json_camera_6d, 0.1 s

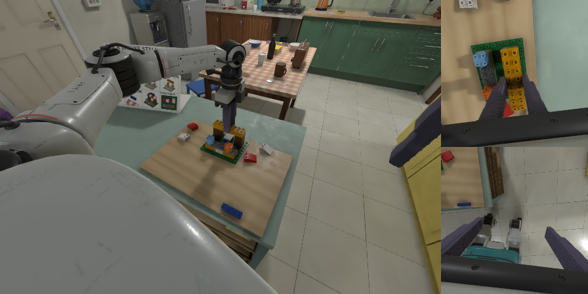R 256 40 160, 0 70 71, 75 47 -46, 128. L 34 -79 666, 0 70 71, 49 -62 61, 31. Base. Head 41 45. Camera 512, 0 -70 -71
{"right": {"position": [0.256, 0.040, 0.160], "rotation": [0.659, -0.535, 0.528, 0.752, 0.470, -0.462], "gripper": 0.128}, "left": {"position": [0.034, -0.079, 0.666], "rotation": [-0.872, -0.346, 0.346, 0.490, -0.624, 0.610], "gripper": 0.031}, "base": [0.000, 0.000, 0.000], "head": [0.720, 0.792]}

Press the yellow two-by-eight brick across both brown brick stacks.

{"right": {"position": [0.256, 0.039, 0.160], "rotation": [0.659, -0.535, 0.528, 0.752, 0.470, -0.462], "gripper": 0.128}, "left": {"position": [0.034, -0.079, 0.666], "rotation": [-0.872, -0.352, 0.341, 0.490, -0.621, 0.613], "gripper": 0.042}, "base": [0.000, 0.000, 0.000], "head": [0.719, 0.792]}
